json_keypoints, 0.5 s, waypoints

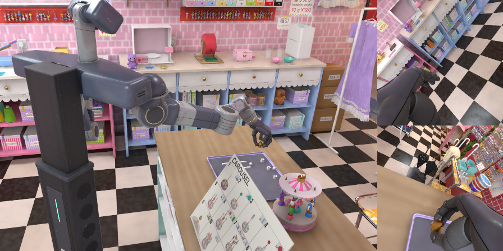R 671 -417 80, 0 0 -100, 42 -91 0, 19, tips 16 29 124, 24 64 125, 6 63 125, -10 42 56, -22 42 51. L 410 369 210, 0 0 -100, -92 -39 1, 96, tips 15 12 123, 21 -106 124, 4 -106 125, -13 -107 122, -28 -104 102. Base. Camera -703 -842 858, 77 47 -44, 53 -85 3
{"right": {"points": [671.2, -416.7, 200.4, 663.0, -399.2, 80.3, 679.3, -434.7, 80.4], "thumb": [15.6, 29.3, 124.4], "index": [23.5, 64.0, 125.3], "middle": [5.7, 62.5, 125.3], "ring": [-9.9, 42.2, 56.1], "little": [-21.8, 41.7, 51.2]}, "left": {"points": [410.6, 369.3, 330.0, 356.7, 346.1, 210.3, 463.4, 391.6, 209.7], "thumb": [15.0, 12.0, 123.1], "index": [21.1, -105.7, 124.2], "middle": [4.0, -106.2, 125.3], "ring": [-12.6, -106.9, 121.5], "little": [-28.2, -104.4, 102.2]}, "base": [0.0, 0.0, 0.000]}

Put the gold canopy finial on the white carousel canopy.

{"right": {"points": [671.2, -416.6, 209.4, 666.1, -405.7, 89.4, 676.2, -427.8, 89.4], "thumb": [15.7, 41.2, 121.4], "index": [23.5, 59.1, 123.3], "middle": [5.6, 55.9, 122.7], "ring": [-10.2, 43.5, 55.6], "little": [-21.7, 41.7, 50.5]}, "left": {"points": [411.2, 369.0, 338.4, 357.3, 345.7, 218.7, 463.9, 391.2, 218.0]}}
